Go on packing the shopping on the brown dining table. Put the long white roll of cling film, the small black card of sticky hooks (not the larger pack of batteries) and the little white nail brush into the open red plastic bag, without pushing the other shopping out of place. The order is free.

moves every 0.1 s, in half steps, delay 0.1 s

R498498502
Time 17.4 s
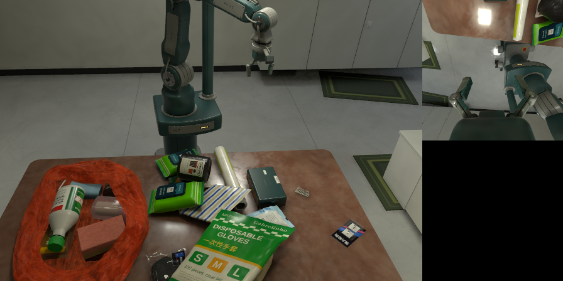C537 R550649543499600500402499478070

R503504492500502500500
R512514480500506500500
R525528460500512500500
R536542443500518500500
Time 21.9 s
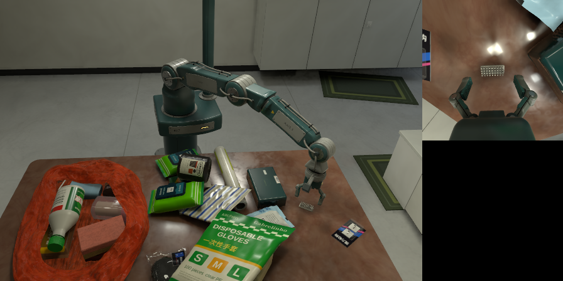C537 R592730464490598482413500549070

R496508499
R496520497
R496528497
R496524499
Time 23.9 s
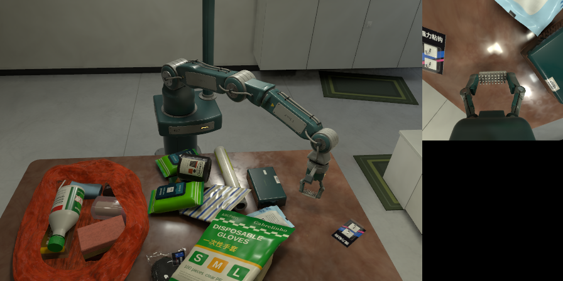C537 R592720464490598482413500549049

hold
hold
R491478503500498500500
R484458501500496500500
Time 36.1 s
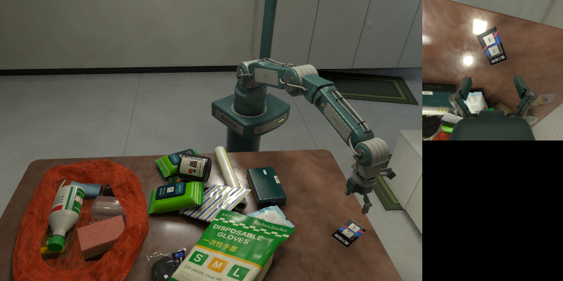C537 R618706436503600500534499406070

R513564504499464504500
R512562502500468502500
R508560501500476500500
R504554503500488500500
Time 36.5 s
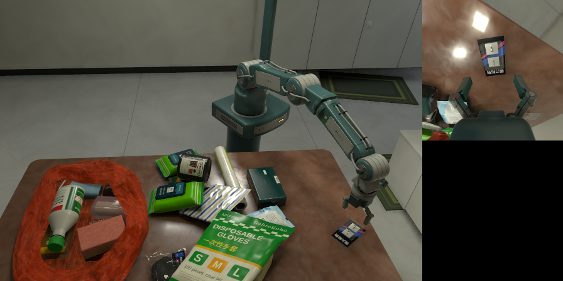C537 R622720437500600500558500418070

R502542502
R500520502498500500500
R500504502
hold
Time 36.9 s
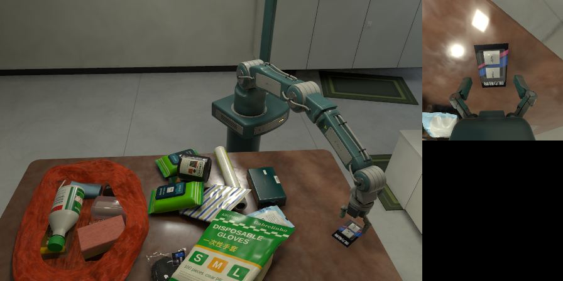C537 R623730437500600500562500422070

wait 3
R498496502
hold
hold
R498498502
hold
hold
R501508504
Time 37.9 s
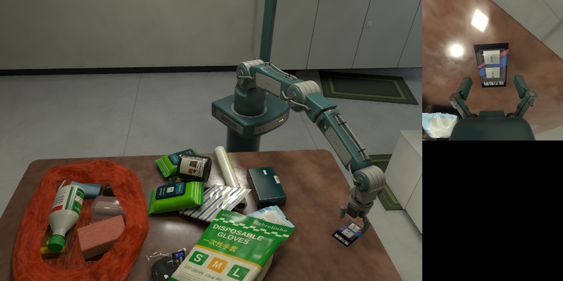C537 R622730437500600500562500422070

R505522507502498502500
R505528507
R501524504
R500512502
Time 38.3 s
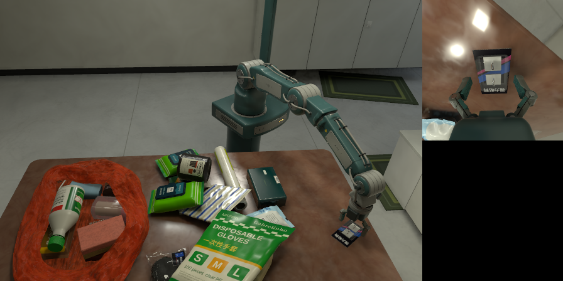C537 R623734438499600501563501422070

hold
hold
R498496502498500500479
hold
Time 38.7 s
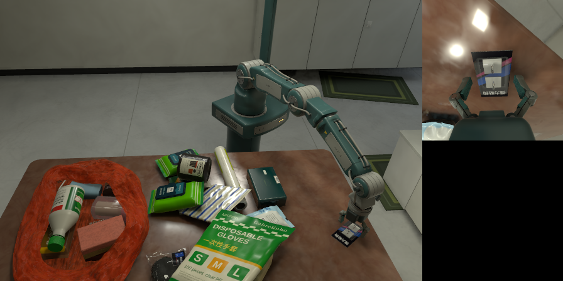C537 R623736438499600500563501422070

R500496502
hold
hold
R498498502500500498496
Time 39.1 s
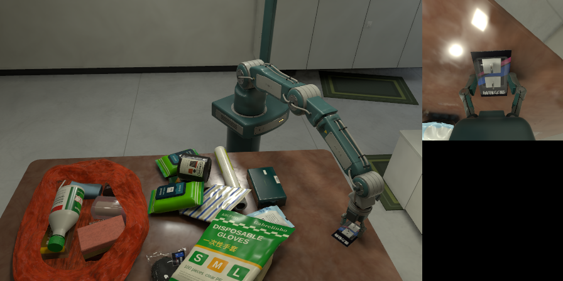C537 R623736438499600500563500422051

hold
hold
R500496502
R500482502
R500460502500500500500
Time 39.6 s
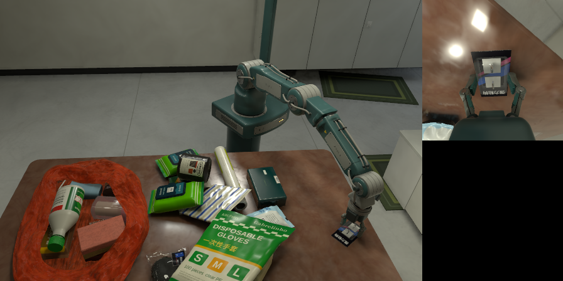C537 R623736438500600500563500422050

R498434502
R498414502
R500398500
R500394500
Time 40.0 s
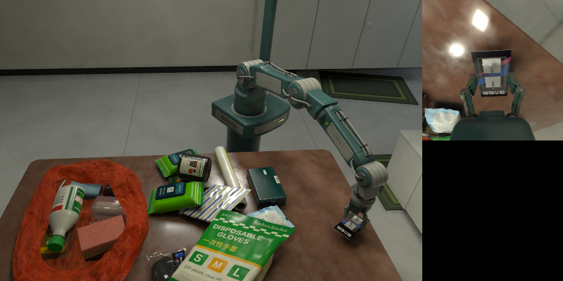C537 R623724438500600500563500422050

R500398502
R498408502
R500428502
R500450502
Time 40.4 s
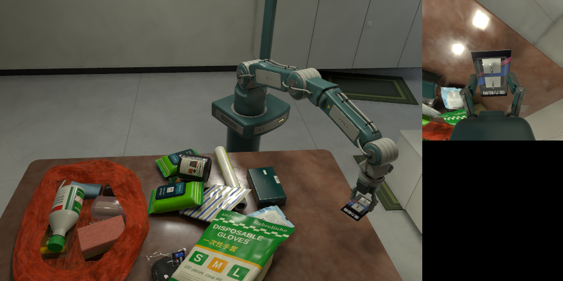C537 R623703437500600500563500422050

R499474504
R498490502
hold
hold
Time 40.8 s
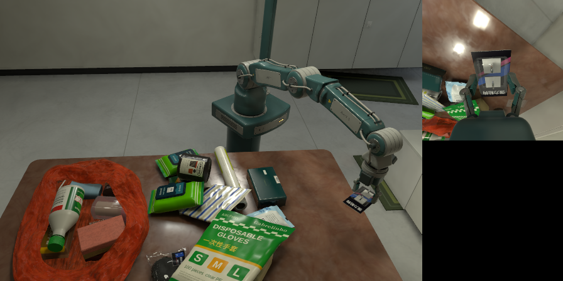C537 R623696438500600500563500422050

hold
hold
B498497500
B491489500
B481478500
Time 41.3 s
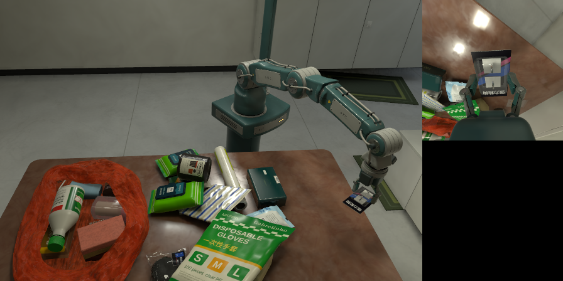C537 R623696438500600500563500422050

B472466501
B466458501
B462454501
B462456501
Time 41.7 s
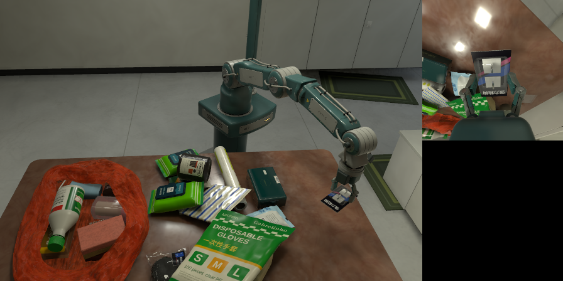C537 R603696439500600500563500422050

B466460501
B473468500
B481478500
B490489500
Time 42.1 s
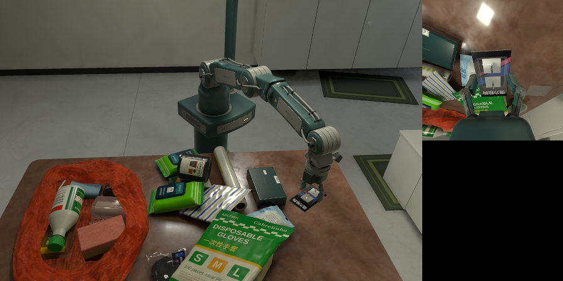C537 R581697439500600500563500422050

hold
hold
hold
hold
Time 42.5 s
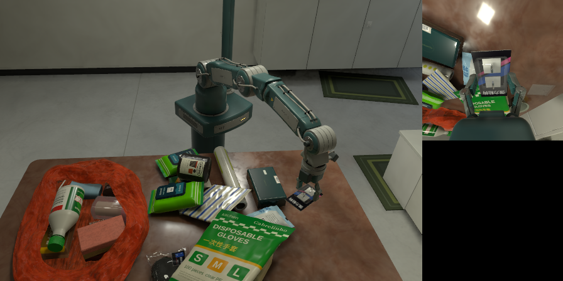C537 R580696440500600500563500422050

hold
R483496505500510500500 B500500500
R468496509500522500500
R453494512500532498500
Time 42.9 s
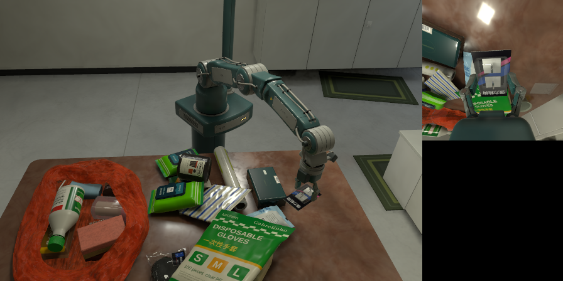C537 R578697441500600500559500419050

R443494514500536498500
R434492515500538498500
R430494516500540500500
R428494516500540500500
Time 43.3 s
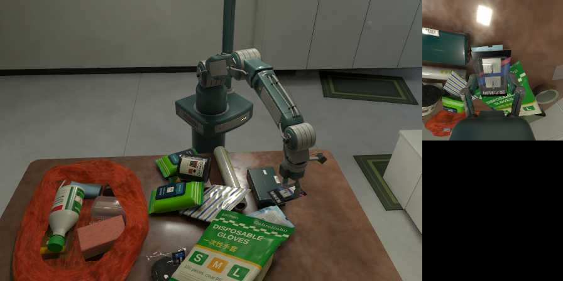C537 R566696443501600500535500406050

R428494516500540500500
R428494516500538500500
R428494516500538498500
R428494516500538498500
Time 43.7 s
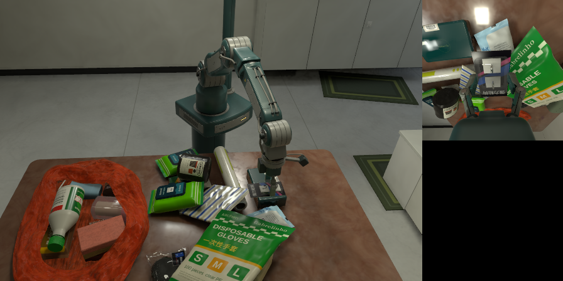C537 R550696447502600500506500400050

R428494516500540500500
R430494516500540500500
R430494516500538500500
R428494516500538500500
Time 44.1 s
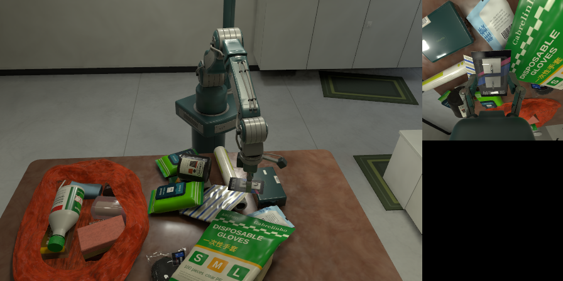C537 R535695450502600499476500403050

R428496518500538498500
R428494516500540498500
R430494516500540500500
R430494516500538500500
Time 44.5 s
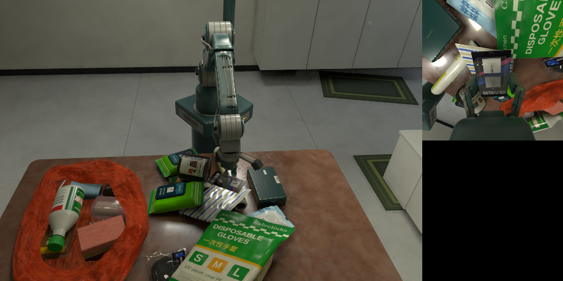C537 R519695452503600498449500414050

R428496518500538500500
R428494516500540500500
R430494516500538500500
R430496516500538500500
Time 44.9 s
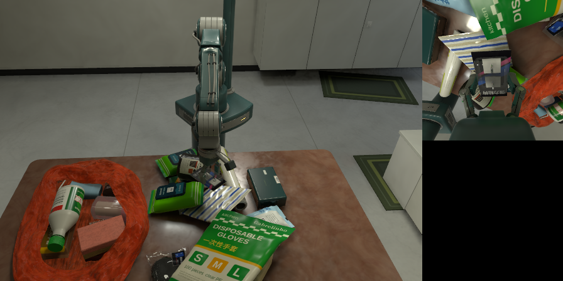C537 R504694455502600498426500433050

R430494516498538500500
R428494518498540500500
R428494518500540500500
R430496516500538500500
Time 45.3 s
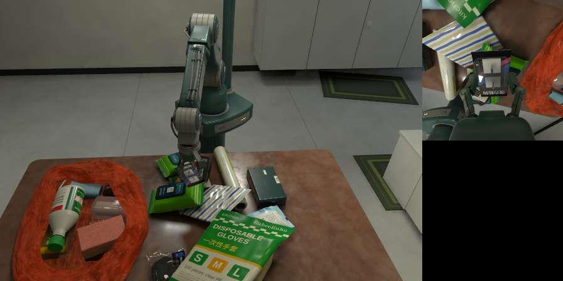C537 R490694458502600496411500454050

R430496516500538500500
R430494516500540500500
R428494518498540500500
R430494518498538500500
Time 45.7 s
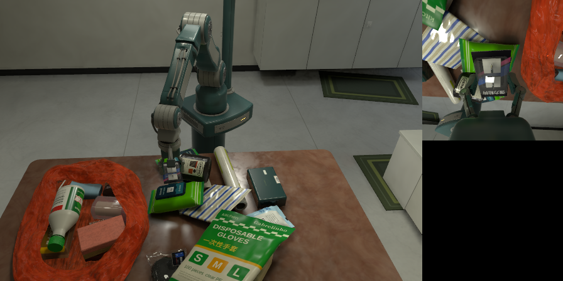C537 R475694461501600496402500481050

R430494518500538500500
R430494516500540502500
R428494516498540502500
R430494518498538500500
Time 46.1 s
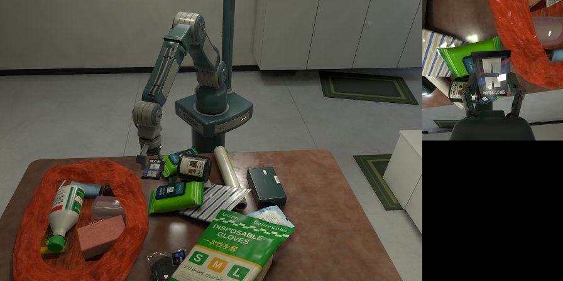C537 R458693465499600495401500515050

R430494518500538500500
R430494516500538502500
R430494518500538502500
R430494518500540500500
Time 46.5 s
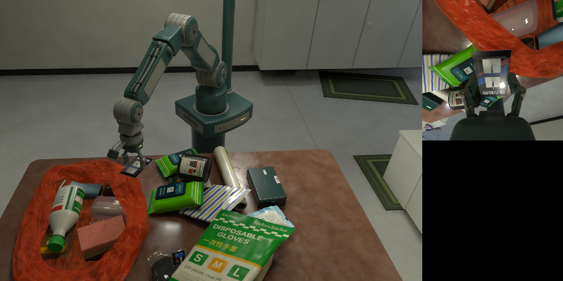C537 R442693468498600495409500542050

R430494518498540500500
R430496516498538502500
R430496518500538502500
R430496518500538500500
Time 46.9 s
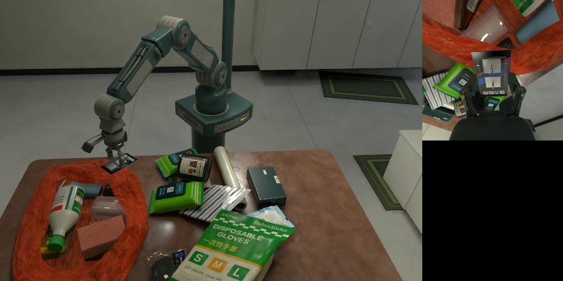C537 R427693471496600495426500567050

R432494516500538502500
R432494516500540502500
R430496516500540502500
R430504518500538500500
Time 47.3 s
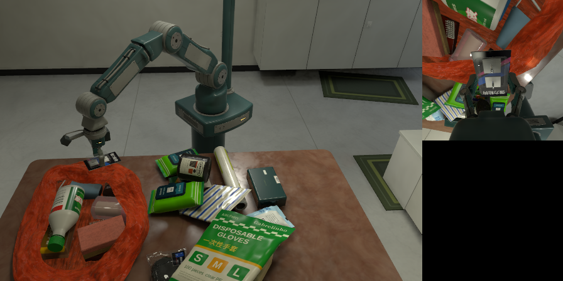C537 R411692474494600496449500586050

R434510517498538500500
R438518516498538502500
R445524515500538502500
R451534512500540502500
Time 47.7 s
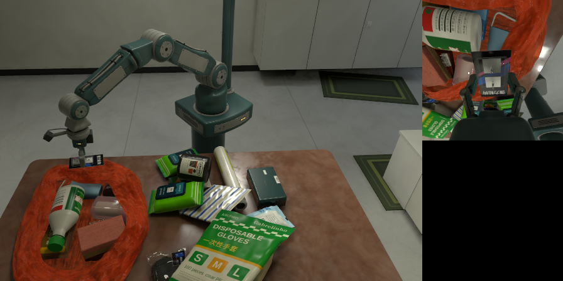C537 R397696477493600498476500597050

R457538511500538502500
R464542510500532502500
R472546509500524500500
R485558505500514500500
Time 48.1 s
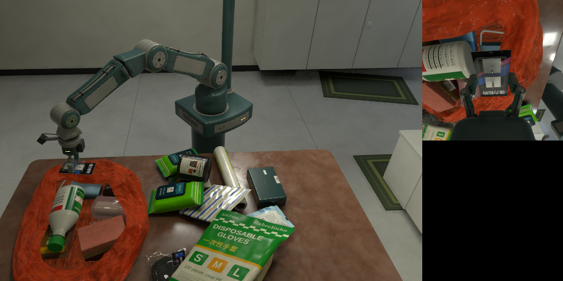C537 R388705479492600500502500600050

R496568501
R502564500
R504550503
R502534502
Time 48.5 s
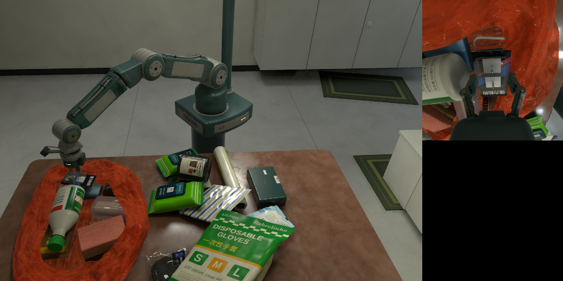C537 R387718479492600501506500600050

R502526502
R502514502
hold
hold
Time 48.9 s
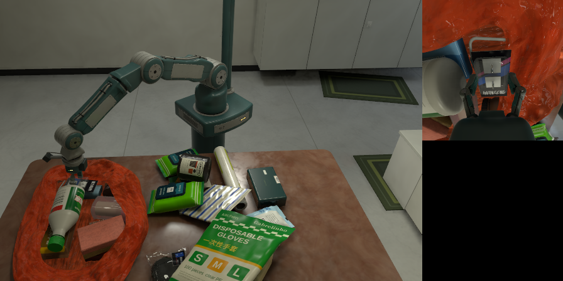C537 R387724479492600501506500600050

hold
hold
hold
R502498500
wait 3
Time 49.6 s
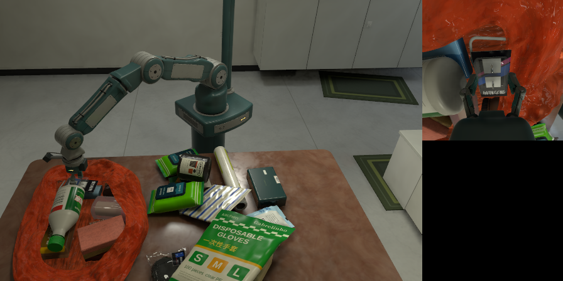C537 R387724479492600501506500600050

hold
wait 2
R502498502500500500510
R502498502500500500508
hold
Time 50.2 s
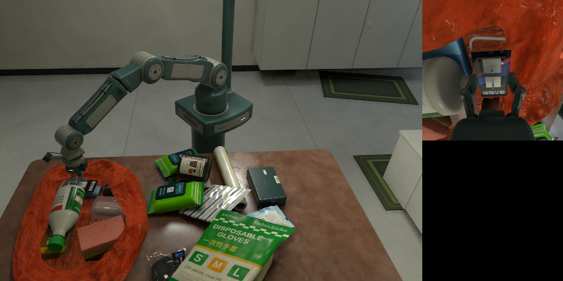C537 R387724479492600501506500600051

hold
R502494500
R502480500
R504460501500500500511
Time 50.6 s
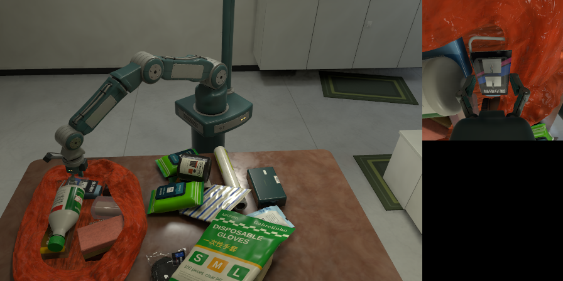C537 R387725479492600501506500600058

R510432502500496500500
R518410503500490500500
R528396505500478500500
R539398507500470500500
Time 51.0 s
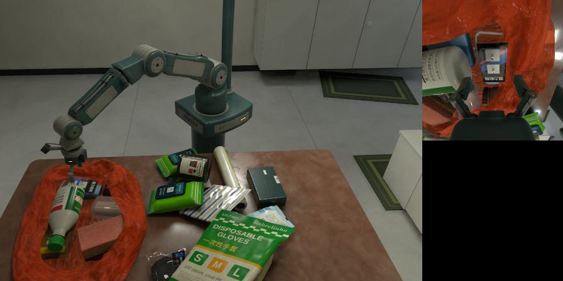C537 R389712479491600501502500600069

R557412510500466500500
R573434511500464500500
R591458514500462500500
R605480516500464500500
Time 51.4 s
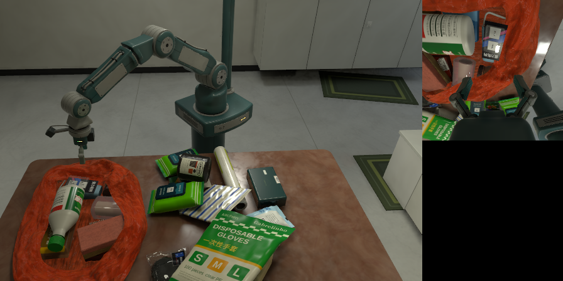C537 R401694481491600498477500597069

R611494516500466498500
R611496516502466498500
R609498517502466500500
R611498518500466500500
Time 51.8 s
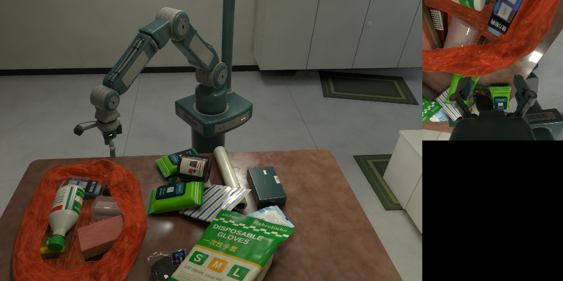C537 R423692484492600496453500588069

R611496518500466498500
R611496518500466498500
R609496517500468498500
R609496515500466498500
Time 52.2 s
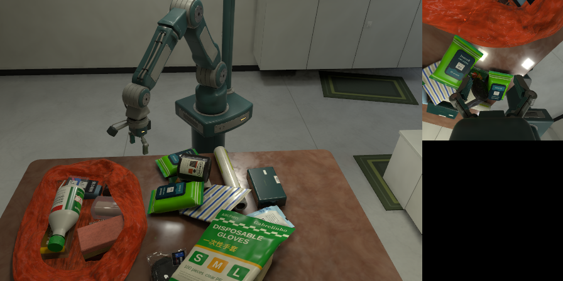C537 R447692488494600495431499573069

R611496516500466500500
R611498516500466500500
R611496518500466498500
R611496518500466498500
